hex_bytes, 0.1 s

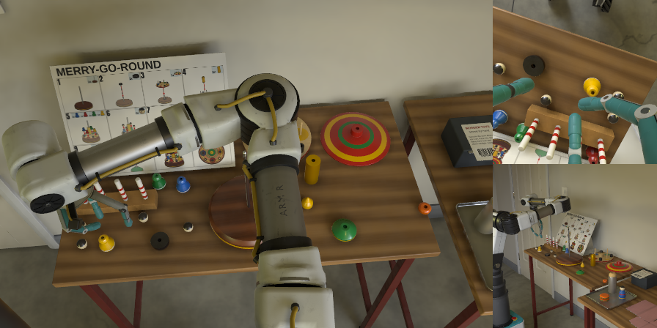R -345 829 456, 3 99 12, -99 2 14, 42, tips 0 -60 199, 10 6 200, -10 6 200. Base. Camera 979, -4 81 58, 100 4 0

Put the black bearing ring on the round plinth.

7B075E8EC80C7DB85CC25800800800800800800800800800800800800
